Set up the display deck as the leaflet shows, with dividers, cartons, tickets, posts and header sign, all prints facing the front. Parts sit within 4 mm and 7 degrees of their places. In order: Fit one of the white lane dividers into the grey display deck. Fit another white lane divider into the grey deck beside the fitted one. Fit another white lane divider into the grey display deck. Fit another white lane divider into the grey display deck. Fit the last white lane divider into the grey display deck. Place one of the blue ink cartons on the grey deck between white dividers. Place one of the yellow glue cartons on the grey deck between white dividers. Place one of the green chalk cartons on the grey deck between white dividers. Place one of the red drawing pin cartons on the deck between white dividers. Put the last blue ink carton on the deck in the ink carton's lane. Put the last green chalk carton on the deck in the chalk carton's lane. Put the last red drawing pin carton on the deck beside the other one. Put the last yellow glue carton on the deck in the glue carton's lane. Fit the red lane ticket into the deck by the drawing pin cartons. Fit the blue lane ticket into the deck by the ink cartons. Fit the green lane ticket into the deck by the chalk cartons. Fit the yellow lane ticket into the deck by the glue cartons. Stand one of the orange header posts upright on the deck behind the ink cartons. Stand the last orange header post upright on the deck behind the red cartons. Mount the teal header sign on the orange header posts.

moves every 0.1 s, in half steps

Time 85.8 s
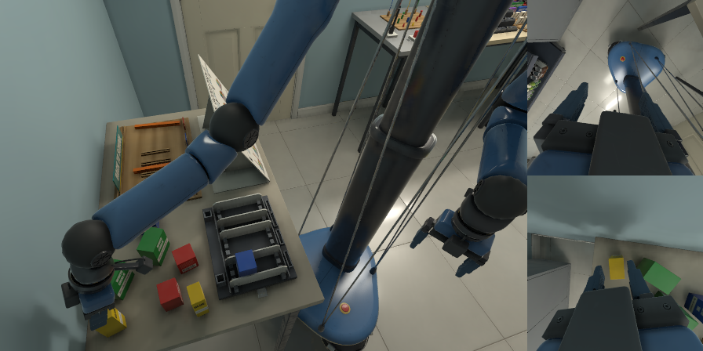C549 R422661288472594481442500581043e492592358 L609654321500600500423500564094e653593387

hold
hold
hold
hold
hold
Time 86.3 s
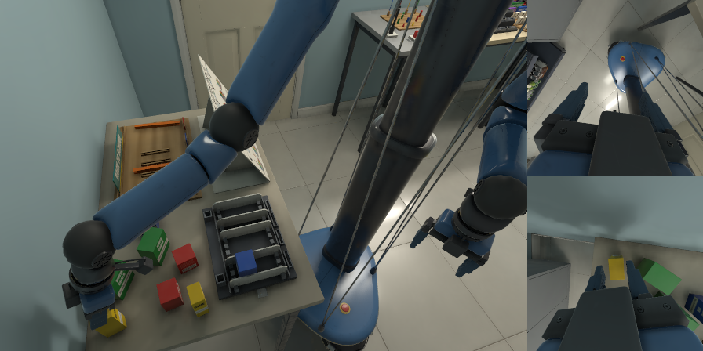C549 R422661289472594481442500581040e492592358 L609654321500600500423500564094e653593387

R500506500497510499500
R498514501497520499500
R498524501500514500500
R500530500
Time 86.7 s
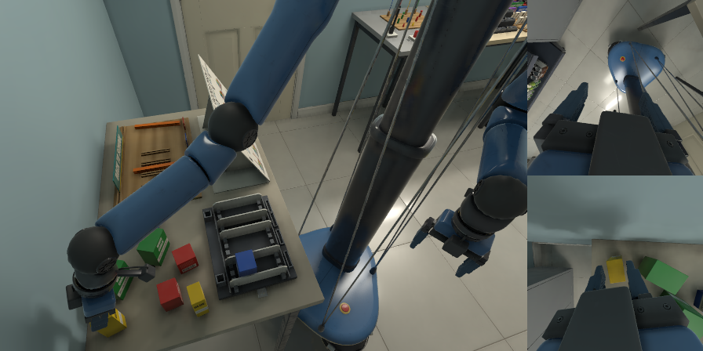C549 R422665289471594482450500586040e492591356 L609654321500600500423500564094e653593387

R500530500
R500522500
R500510500
R501504502
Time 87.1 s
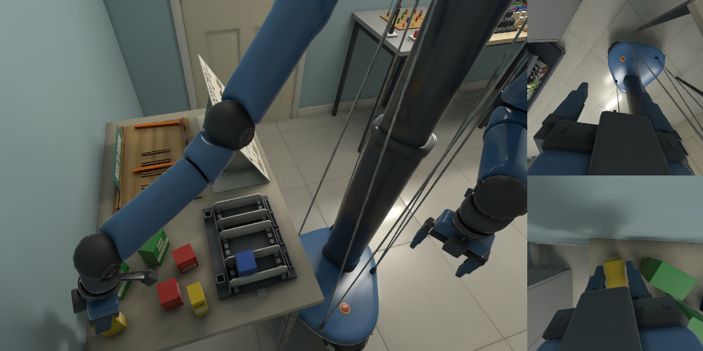C549 R422670289471594482450500586040e490589355 L608654321500600500423500564094e653593387

hold
R500500500500500500497
R500500500
hold
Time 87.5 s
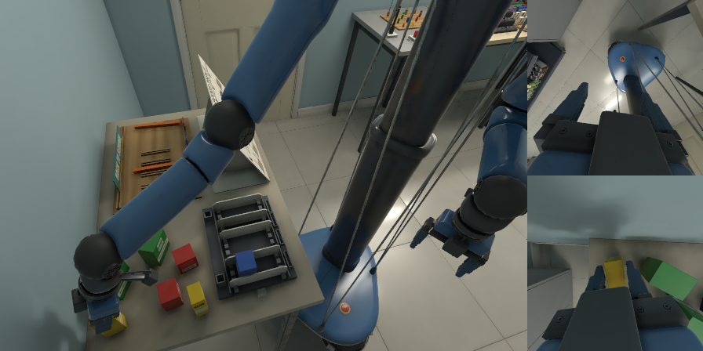C549 R422670289470594482450500586040e490589355 L609654321500600500423500564094e653593387

hold
R500500500500500500497
hold
R500500500500500500497
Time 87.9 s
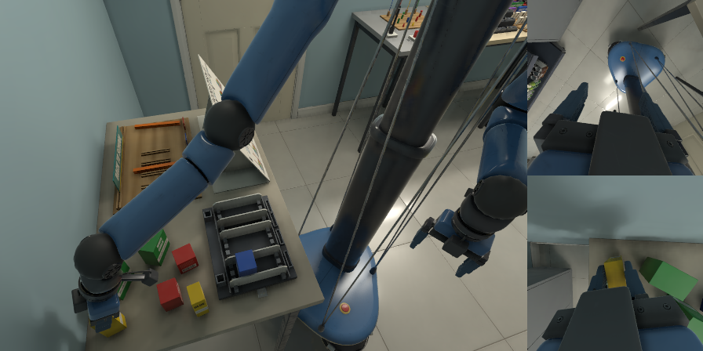C549 R422670289471594482450500586031e490589355 L608654321500600500423500564094e653593387

hold
R500500500500500500497
hold
R500498500500500500497
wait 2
R501500502
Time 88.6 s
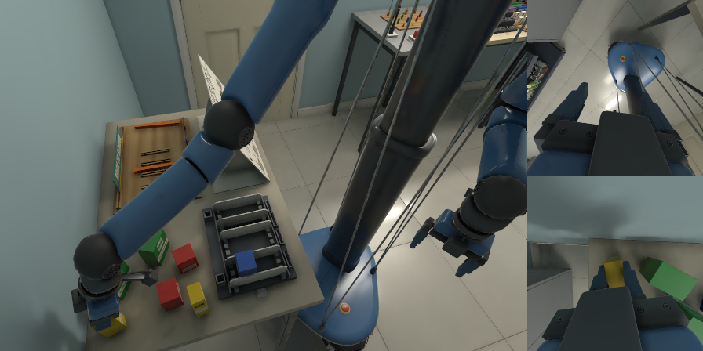C549 R422670289471594483450500586029e490589355 L608654321500600500423500564094e653593387

hold
hold
hold
R502484503499502498500
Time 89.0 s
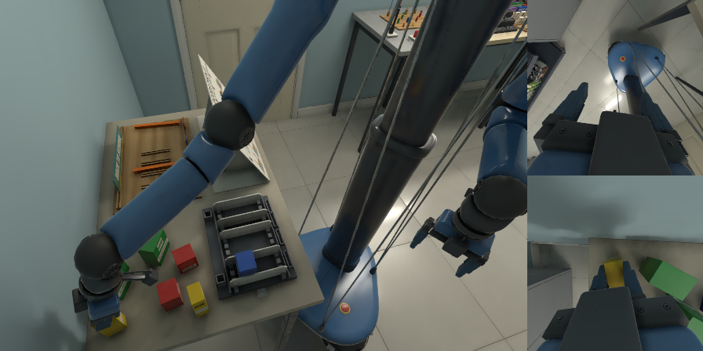C549 R422670289471594483450500587029e490589355 L608654321500600500423500564094e653593387

R508468509501504497500
R521454524503508491500
R537444540506512484500
R551442557506514484500
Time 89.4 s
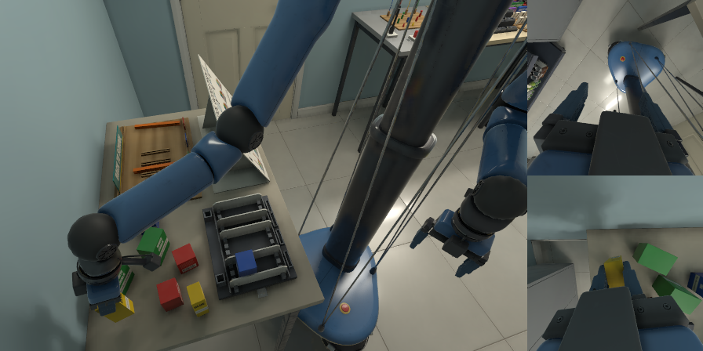C549 R428659295478597487456502590029e495596360 L608654321500600500423500564094e653594387

R562446569507514485500
R571458575508514490500
R575472577507512495500
R580486581504510502500
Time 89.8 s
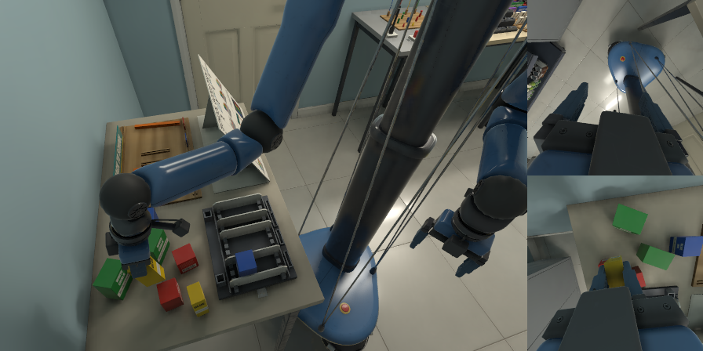C549 R444650312481598493465500594029e506607372 L608654321500600500423500564094e653594387

R581496583503508508500
R582502582503506508500
R582504582501504509500
R584504581498502508500
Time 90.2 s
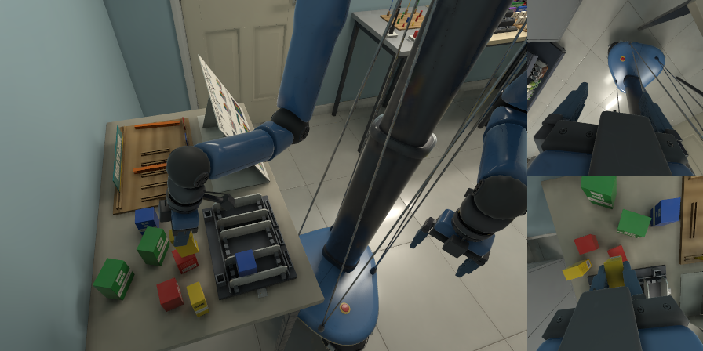C549 R462651331474596494469498595029e524616390 L609654321500600500423500564094e653594387

R585502578497502509500
R582500575496502508500
R578498572496502505500
R568498560496502505500
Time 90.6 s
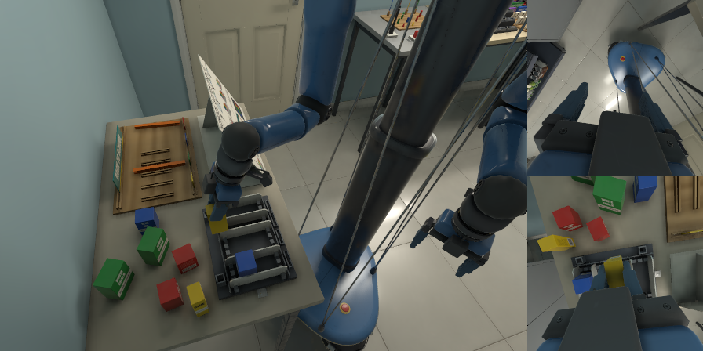C549 R480650347469595491470499595029e541618412 L609654321500600500423500564094e653594387

R553500546
R536502531498500501500
R522504519498500501500
R513508513
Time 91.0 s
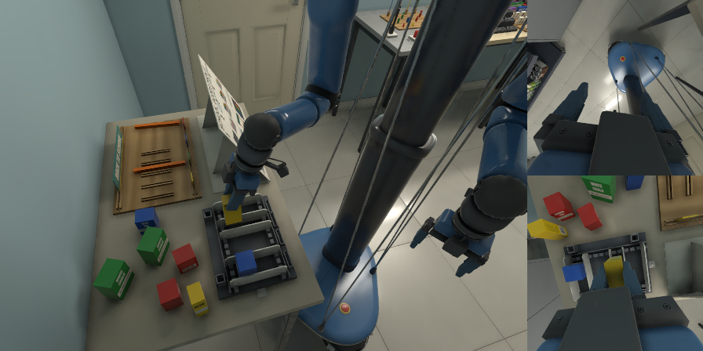C549 R487651353467594490471500596029e548615424 L609654321500600500423500564094e653594387

R510512508
R505516504
R501518502
R500512500
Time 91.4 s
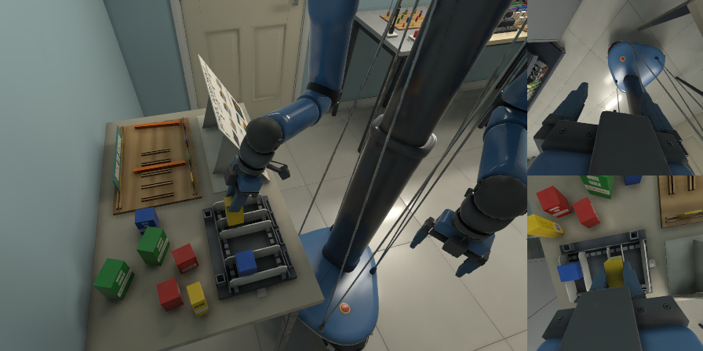C549 R488654354467594490471500596029e550614426 L609654321500600500423500564094e653593387

hold
hold
R500500500
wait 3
R500506500498500501500
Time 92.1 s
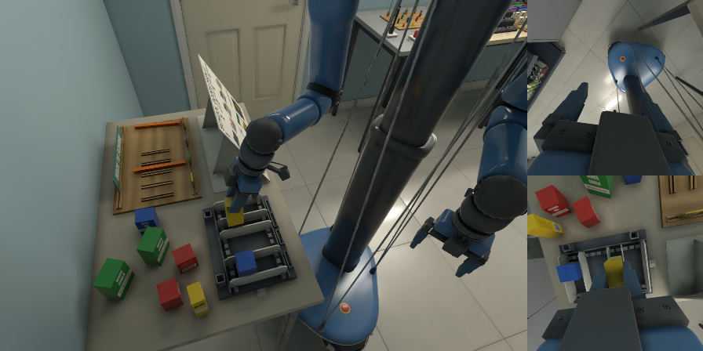C549 R488655354467594490471500596029e550614426 L609654321500600500423500564094e653593387

R499514498
R501524497
R502532499
R500536500
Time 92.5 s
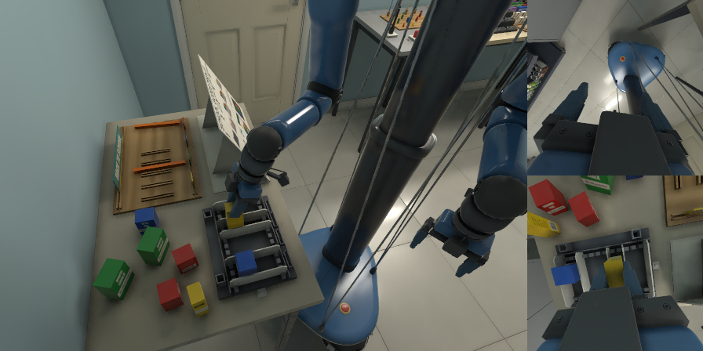C549 R488661354467594489471501596029e550614427 L609654321500600500423500564094e653593387

R500536500
R501528502
R501520502500500500512
R500512500
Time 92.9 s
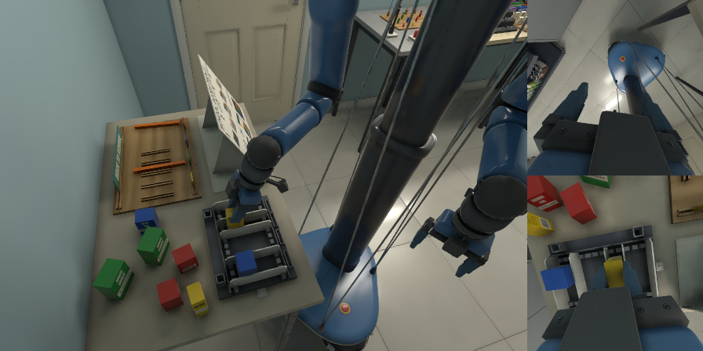C549 R488667354467594489471501596029e550614428 L609654321500600500423500564094e653593387

hold
R500500500
hold
hold
R500490500
